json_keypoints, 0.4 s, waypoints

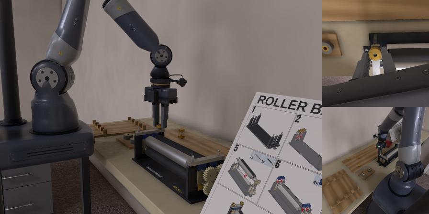R 367 -152 117, -1 0 -100, 26 -96 0, 26. Base. Camera -94 -979 337, 48 86 -17, 87 -49 0
{"arm": {"points": [367.8, -152.1, 237.0, 361.0, -129.8, 117.1, 373.2, -174.1, 116.9]}, "base": [0.0, 0.0, 0.000]}

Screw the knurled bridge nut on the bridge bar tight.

{"arm": {"points": [369.1, -152.1, 236.8, 378.7, -137.4, 116.7, 357.9, -166.6, 116.8]}, "base": [0.0, 0.1, 0.000]}
